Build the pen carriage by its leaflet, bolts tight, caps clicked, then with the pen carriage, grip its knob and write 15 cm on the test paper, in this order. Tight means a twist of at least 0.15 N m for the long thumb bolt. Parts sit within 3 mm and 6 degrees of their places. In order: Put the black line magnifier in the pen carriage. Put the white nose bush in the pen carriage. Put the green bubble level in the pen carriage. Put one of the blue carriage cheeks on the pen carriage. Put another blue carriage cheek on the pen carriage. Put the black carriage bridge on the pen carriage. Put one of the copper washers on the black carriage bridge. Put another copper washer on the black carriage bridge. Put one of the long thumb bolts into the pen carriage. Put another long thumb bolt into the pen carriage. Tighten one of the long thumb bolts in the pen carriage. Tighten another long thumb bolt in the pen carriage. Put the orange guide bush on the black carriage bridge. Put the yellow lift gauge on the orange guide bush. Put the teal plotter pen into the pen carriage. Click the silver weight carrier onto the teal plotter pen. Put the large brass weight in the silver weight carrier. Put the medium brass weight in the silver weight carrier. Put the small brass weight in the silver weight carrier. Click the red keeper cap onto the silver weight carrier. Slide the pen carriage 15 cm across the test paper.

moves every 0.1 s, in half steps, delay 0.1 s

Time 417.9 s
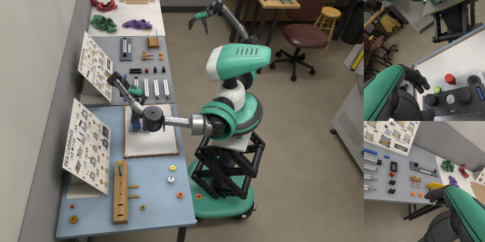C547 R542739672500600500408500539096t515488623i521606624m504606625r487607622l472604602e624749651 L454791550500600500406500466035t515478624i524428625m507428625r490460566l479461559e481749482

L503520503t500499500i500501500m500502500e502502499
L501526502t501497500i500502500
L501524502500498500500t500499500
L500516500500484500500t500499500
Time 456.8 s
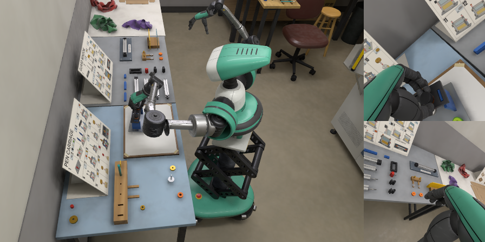C547 R542739672500600500408500539096t515488623i521606624m504606625r487607622l472604602e624749651 L455798550500600499600500494018t516469624i523436625m506437624r490460562l479460556e484741464

L500498500503552500500t499486496r500500497l500500498e514502451
L500498500i499506498l500500498
Lr500499497l500500498
L500498500500500500500t499491497i499504499m500503499r500499497l500499498
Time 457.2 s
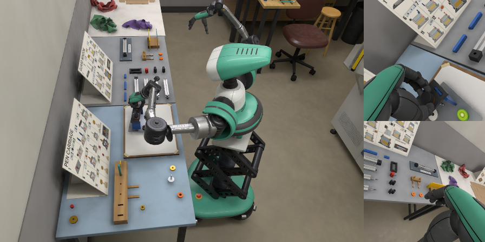C547 R542739672500600500408500539096t515488623i521606624m504606625r487607622l472604602e625749651 L454798550500600500596500471017t516469624i524436625m506437625r490460559l479460553e486742458

hold
L500498500t499488497i499505499m500505499r500499499l500499499
L500502500500502500500t500481494i498509498m500508497r500498499l500499499
L500506500500506500500t500480493i498509497
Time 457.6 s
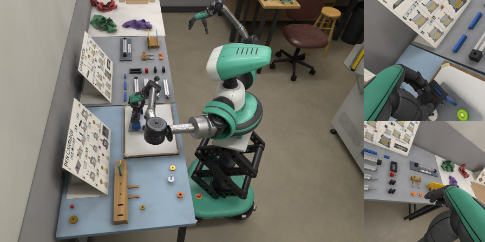C547 R542739672500600500408500539096t515488623i521606624m504606625r487607622l472604602e625749651 L454798550500600500596500471017t515469624i524437625m506437625r490458557l478459552e486742458

L500508500500518500500t500479493i498510497m500510496
L500510500500530500500t500477492i499511496
L500510497500544500500t502474490i499512496m500511495
L500510497499552498500t502472489i498513496m499513495
